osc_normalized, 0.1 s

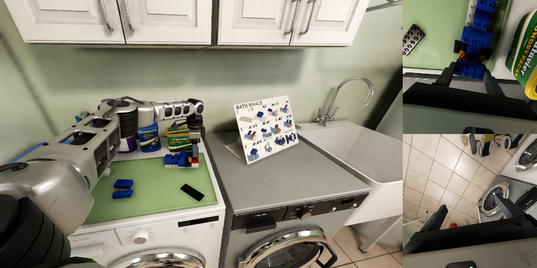R 279 -292 1088, 0 0 -100, 0 100 0, 110. L 555 410 938, 0 0 -100, 79 61 0, 62. Base. Head 36 29. Camera 114 54 1332, 71 52 -48, 59 -81 0

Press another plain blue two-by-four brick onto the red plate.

[0.000, 0.000, 0.000, 0.000, 0.000, 0.000, -1.00, 0.000, 0.001, -0.003, 0.000, 0.000, 0.000, 0.05, 0.000, 0.000, 0.000, 0.000, 0.000]
